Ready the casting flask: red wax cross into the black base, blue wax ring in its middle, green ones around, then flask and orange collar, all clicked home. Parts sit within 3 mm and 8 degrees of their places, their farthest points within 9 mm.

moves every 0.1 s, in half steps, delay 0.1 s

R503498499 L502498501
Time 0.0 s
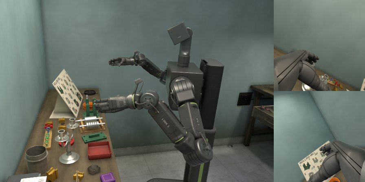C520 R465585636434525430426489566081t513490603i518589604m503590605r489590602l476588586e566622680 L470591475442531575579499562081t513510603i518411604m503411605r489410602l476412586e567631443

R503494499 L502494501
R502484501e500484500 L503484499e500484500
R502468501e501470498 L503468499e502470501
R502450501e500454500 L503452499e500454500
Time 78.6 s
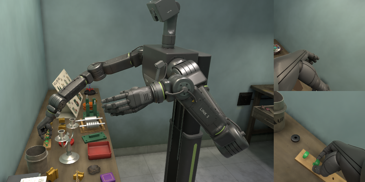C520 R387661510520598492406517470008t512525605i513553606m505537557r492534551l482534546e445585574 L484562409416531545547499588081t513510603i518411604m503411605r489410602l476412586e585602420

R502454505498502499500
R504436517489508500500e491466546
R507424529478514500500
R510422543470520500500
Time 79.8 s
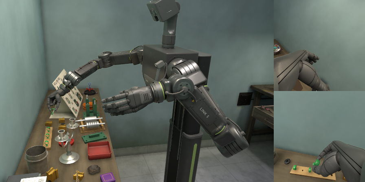C520 R392627529503583445400502497008t512525605i513553606m505537557r492534551l482534546e454575614 L484561409416531545547499588081t513510603i518411604m503411605r489410602l476412586e585602420

R509462534485510505500
R505478519
hold
hold
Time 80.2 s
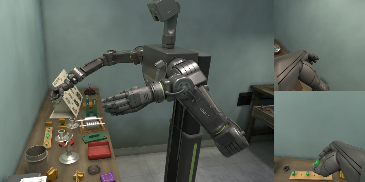C520 R393621535497578437400500504008t512525605i513553606m505537557r492534551l482534546e460573622 L484561409416531545547499588081t513510603i518411604m503411605r489410602l476412586e585602420

hold
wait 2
B500499499
B496492493
B490479482
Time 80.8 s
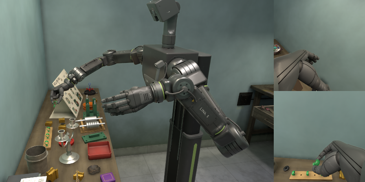C520 R393620535498578437400500504008t512525605i513553606m505537557r492534551l482534546e460573623 L484561409416531545547499588081t513510603i518411604m503411605r489410602l476412586e585602420

B484466469
R503500519 B479456460
B476450455
B476450456
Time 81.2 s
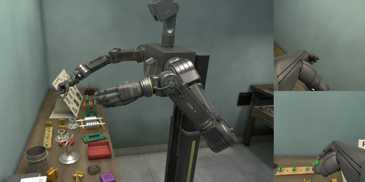C520 R396620562493578438401500512008t512525605i513553606m505537557r492534551l482534546e470573645 L476562429420531552554499584081t513510603i518411604m503410605r489410602l476412586e578602432

B479457461
B484468471
B491481483
B498491493
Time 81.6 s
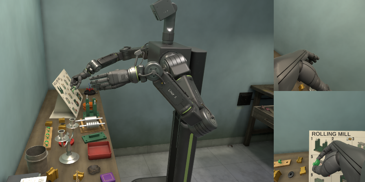C520 R404621604485578439403500524008t512525605i513553606m505537557r492534551l482534546e487573676 L467561462427531561564500577081t513510603i518411604m503411605r489410602l476412586e568602452

B502490493
B505478486
B506463478
B507452472
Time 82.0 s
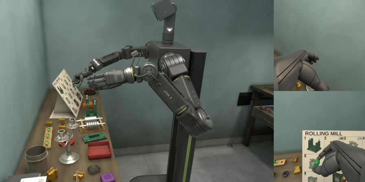C520 R403620609483579440403499526008t512525605i513553606m505537557r492534551l482534546e488573682 L463562465429530563566498575081t513510603i518411604m503410605r489410602l476412586e564602456

B508445468
B508442466
B508443466
B508447468
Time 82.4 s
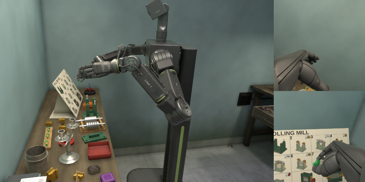C520 R402621653477578441407500536008t512525605i513553606m505537557r492534551l482534546e495573717 L446561505436531570573499568081t513510603i518411604m503410605r489410602l476412586e544602484

R505496493500500500500 B507454472
B505464478
B503476485
B502490494
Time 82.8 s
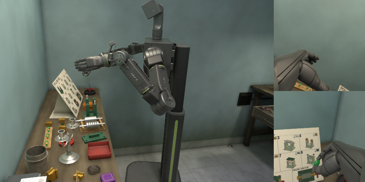C520 R404621681473578443410500543008t512525605i513553606m505537557r492534551l482534546e500573734 L437561529441531574578499563081t513510603i518411604m503410605r489410602l476412586e535602498

hold
R500496489
hold
hold
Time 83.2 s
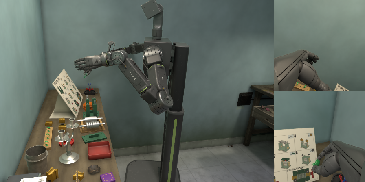C520 R404620683473578444410500544008t512525605i513553606m505537557r492534551l482534546e500573737 L436562530441531575579499562081t513510603i518411604m503410605r489410602l476412586e533602501

hold
hold
hold
hold
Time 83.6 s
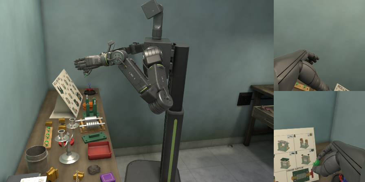C520 R404621684473578443410500544008t512525605i513553606m505537557r492534551l482534546e501573737 L436561532442531575579499562081t513510603i518411604m503410605r489410602l476412586e533602501

hold
hold
hold
R500506511503502499500
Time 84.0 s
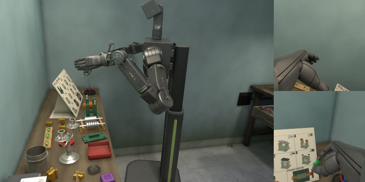C520 R404621684473578444410500544008t512525605i513553606m505537557r492534551l482534546e501573737 L436562532442531575579499562081t513510603i518411604m503410605r489410602l476412586e533602501

R500514522505504493500
R495524537512508486500
R492532551520514478500
R490536559524518473500
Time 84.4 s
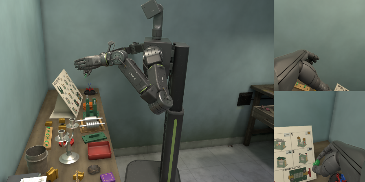C520 R404623687474581447411502546008t512525605i513553606m505537557r492534551l482534546e500573737 L436561532442531575579499562081t513510603i518411604m503410605r489410602l476412586e533602501

R490538561526518470500
R490540561527518468500
R490542559525518467500
R489542558525520467500
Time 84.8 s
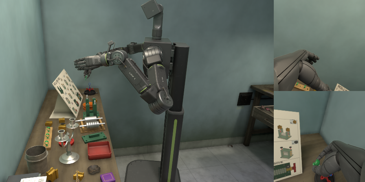C520 R402630698485591461417510556008t512525605i513553606m505537557r492534551l482534546e495573734 L436561532441531575579499562081t513510603i518411604m503410605r489410602l476412586e533602501

R489546556522518468500
R490554554517514475500
R493562549512510481500
R497556533e479516478
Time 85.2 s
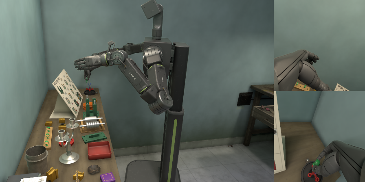C520 R400639709500597474426518566008t512525605i513553606m505537557r492534551l482534546e488574729 L436561532441531575579499562081t513510603i518411604m503410605r489410602l476412586e533602501

R499544517e485510485
R502524505e492506492
R502510501
hold
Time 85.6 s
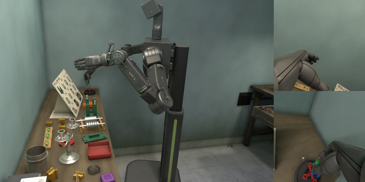C520 R400648713504597477429519568008t512525605i513553606m505537557r492534551l482534546e485577726 L436562532442531575579499562081t513510603i518411604m503410605r489410602l476412586e533602501

hold
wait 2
R502506496
R502514494502500501500
R500518494
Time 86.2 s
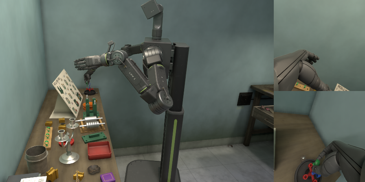C520 R399648713503597477429519568008t512525605i513553606m505537557r492534551l482534546e485577726 L436561532442531575579499562081t513510603i518411604m503410605r489410602l476412586e533602501

R502520496
R500516500
R502514501
R502508501
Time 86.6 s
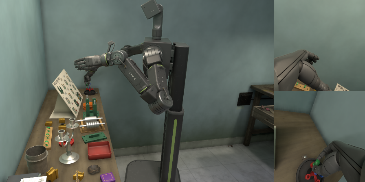C520 R399652712503597478429518568008t512525605i513553606m505537557r492534551l482534546e484579725 L436561532442531575579499562081t513510603i518411604m503410605r489410602l476412586e533602501

hold
hold
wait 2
R503498499502500501500t500505499i501496499
R503494499506500502500t500502500i500499500
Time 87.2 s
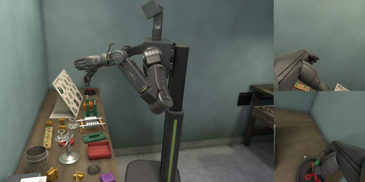C520 R399653712503597478429518568008t512524605i513553606m505537557r492534551l482534546e484579724 L436561532442531575579499562081t513510603i518411604m503410605r489410602l476412586e533602501

R503488499513500505500t500499500i500501500
R503484499518500510500t500499500i500501500
R504480495523500512500t500498500i500502500
R506480496523500512500t500497500i499502500
